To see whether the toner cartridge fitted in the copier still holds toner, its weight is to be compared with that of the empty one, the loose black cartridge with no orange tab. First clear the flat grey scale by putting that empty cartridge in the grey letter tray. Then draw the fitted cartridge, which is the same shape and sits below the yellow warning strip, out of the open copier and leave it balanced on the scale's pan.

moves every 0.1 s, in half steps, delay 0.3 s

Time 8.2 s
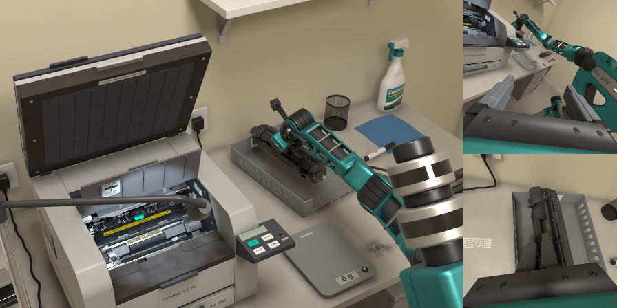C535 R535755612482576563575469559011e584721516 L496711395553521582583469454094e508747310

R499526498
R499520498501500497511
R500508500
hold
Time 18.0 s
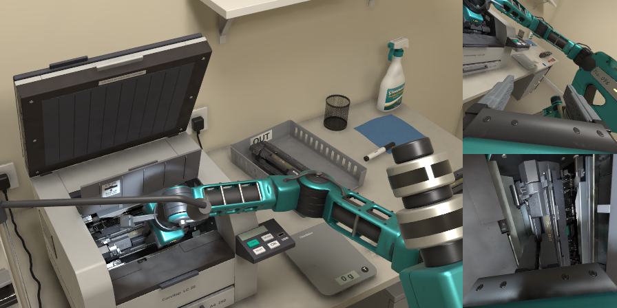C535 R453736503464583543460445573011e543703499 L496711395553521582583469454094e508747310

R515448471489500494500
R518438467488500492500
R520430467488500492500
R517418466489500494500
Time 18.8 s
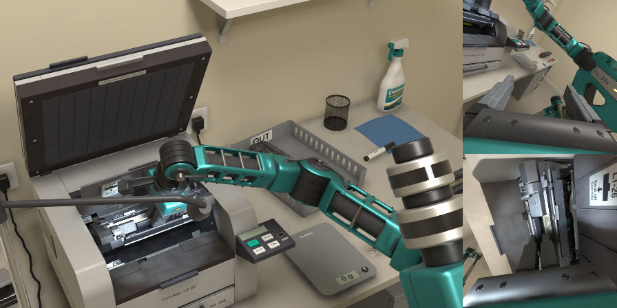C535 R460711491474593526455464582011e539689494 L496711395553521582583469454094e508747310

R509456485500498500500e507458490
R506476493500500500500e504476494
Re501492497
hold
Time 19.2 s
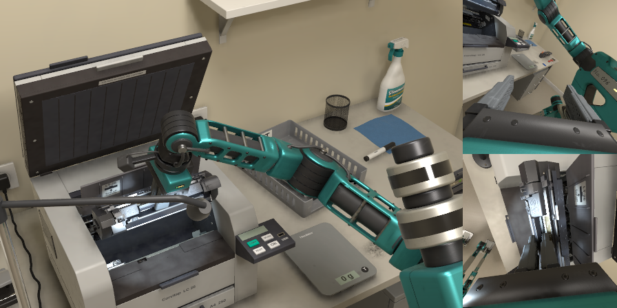C535 R463698486475594523455468583011e539682490 L496711395553521582583469454094e508747310

hold
R523496511503498501500e524494524
R547498527503496503500e552488551
R574498541504494505500e575492567
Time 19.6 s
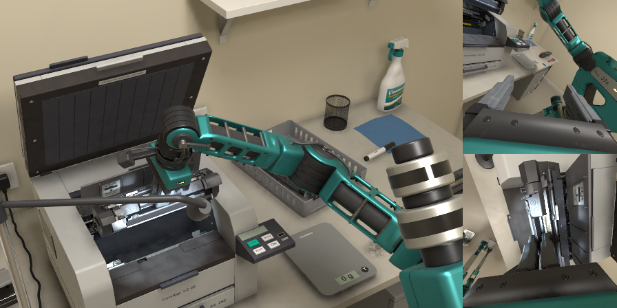C535 R463696486476594522455469583011e539679490 L496711395553521582583469454094e508747310

R588500548506492504500e585508571
R594500551505492502500e589516565
R597498552506492504500
R599498551508492503500
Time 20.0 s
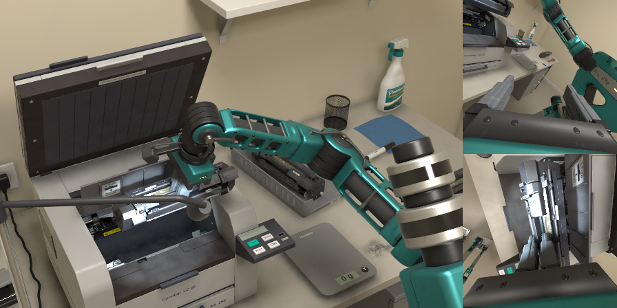C535 R475697492473593523452466581011e549678499 L496711395553521582583469454094e508747310

R598498554508494503500
R598498554506494504500
R597498552506492504500
R597498552506492504500
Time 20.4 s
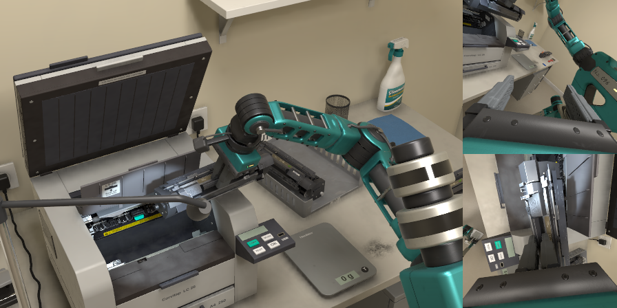C535 R496698504469592525448461576011e570683512 L496711395553521582583469454094e508747310

R595500553506492504500
R595500553507494506500
R596500550507494506500
R598502550506494504500
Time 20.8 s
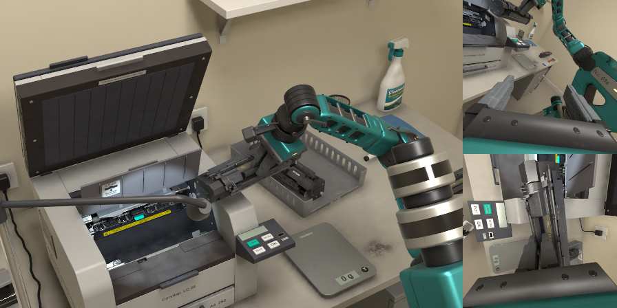C535 R517698516465590526445457572011e591690518 L496711395553521582583469454094e508747310

R594510547505494502500
R589534536502498499500
R580560520498504496500
R563580502493510494500
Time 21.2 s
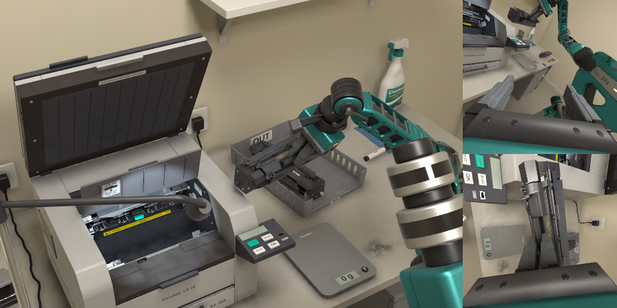C535 R538700527461588528442453567011e613699517 L496711395553521582583469454094e508747310

R546594485490512492500e557532465
R535600480489514490500
R530602479490514492500
R526604484490512493500
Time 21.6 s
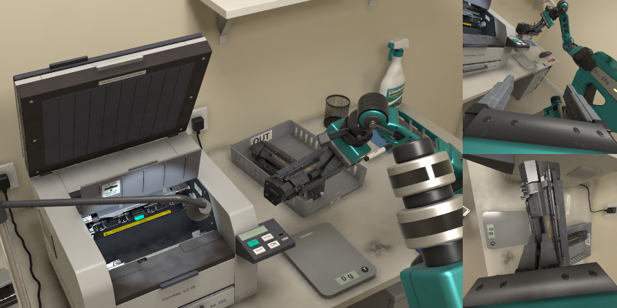C535 R554715531465590526444458571011e631707510 L496711395553521582583469454094e508747310

R516602488494512496500e529512473
R507602492497512497500e522508481
R501598497499508498500e510502489
R502584499500506500500e506496493
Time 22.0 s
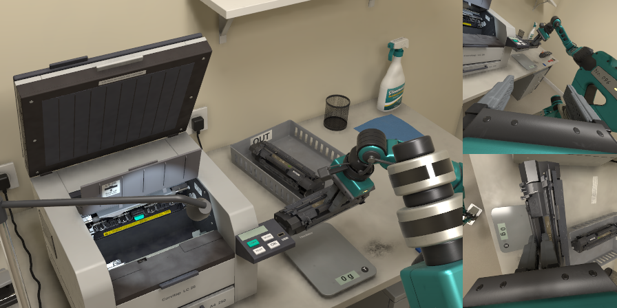C535 R560739527473594521449468580011e642711503 L496711395553521582583469454094e508747310

R500566500503506501500e503498497
R499544498e499504498
R499522498
R502508499503500501500
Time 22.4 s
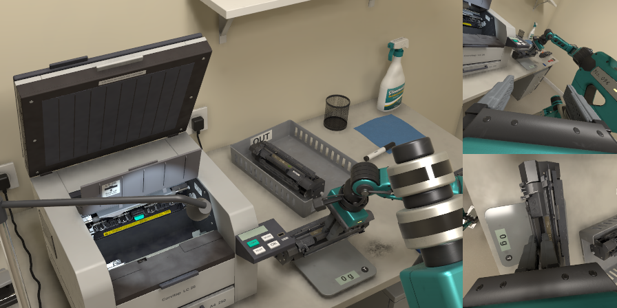C535 R560761526476595521454470583011e646712500 L496711395553521582583469454094e508747310

hold
hold
hold
R500496500503500501500
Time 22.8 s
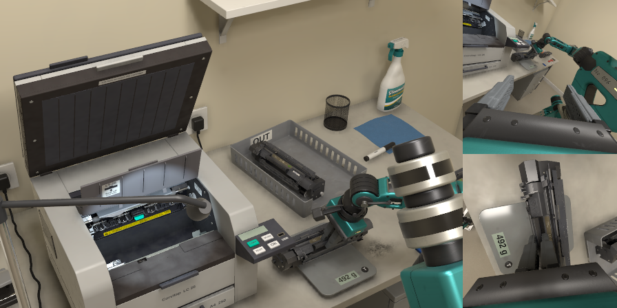C535 R560765526475594523455468583011e646712499 L496711395553521582583469454094e508747310

hold
hold
hold
R500500500500500500511
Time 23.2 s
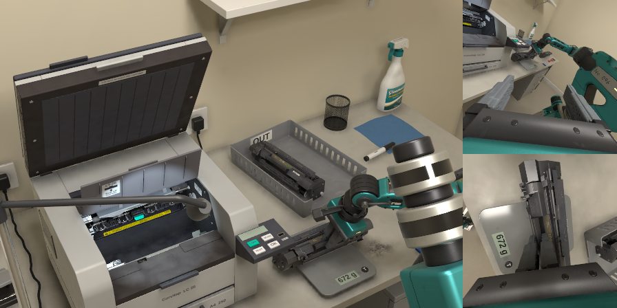C535 R560766526475594523455468583011e646713499 L496711395553521582583469454094e508747310

hold
R500500500
hold
R500498500
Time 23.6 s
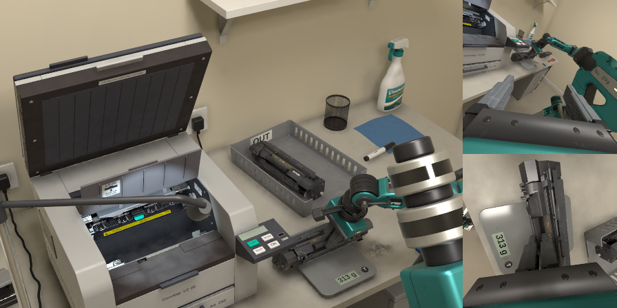C535 R560765526475594523455468583013e646712499 L496711395553521582583469454094e508747310

R505484496497500499500
R511464491
R515442489
R516426486e509504491
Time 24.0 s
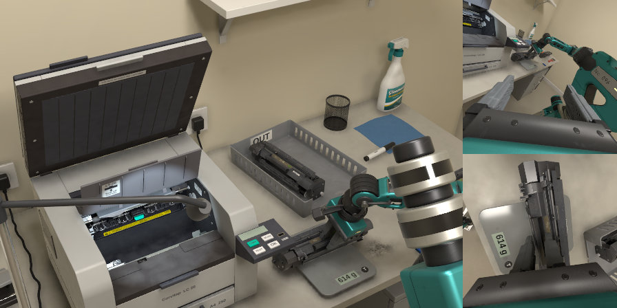C535 R560765526475594523455468583022e646712499 L496711395553521582583469454094e508747310

R515416484e501508497
R514416487500500500528e491506504
R511432491
R508454494
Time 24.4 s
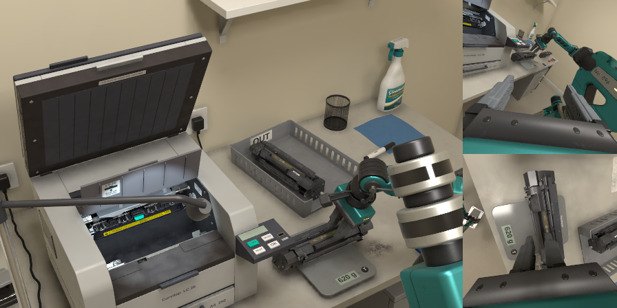C535 R563751523475594522455469583022e648712497 L496711395553521582583469454094e508747310

R504476498
R500492500
hold
hold
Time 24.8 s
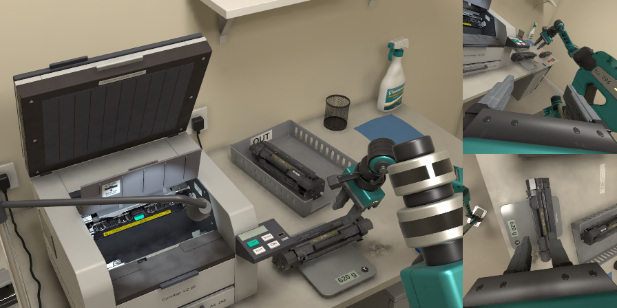C535 R566737521475594522454469583043e647713498 L496711395553521582583469454094e508747310

hold
hold
hold
hold
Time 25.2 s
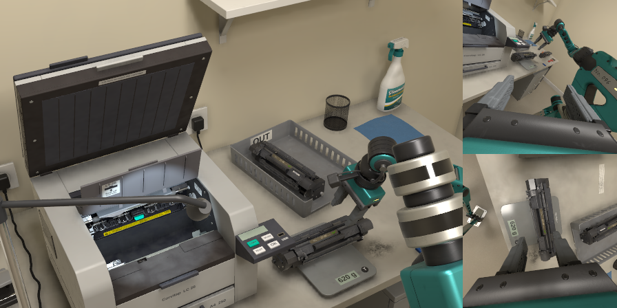C535 R566737521475594522454469583050e647713498 L496711395553521582583469454094e508747310

hold
hold
hold
hold
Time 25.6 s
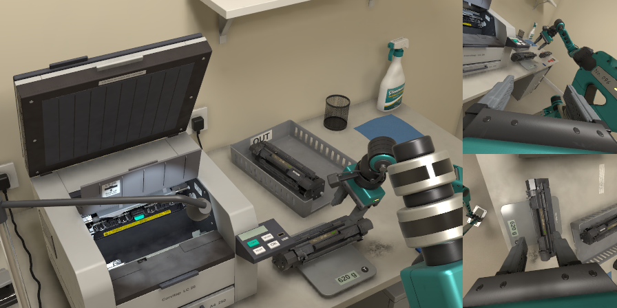C535 R566737521475594522454469583050e647713498 L496711395553521582583469454094e508747310

done
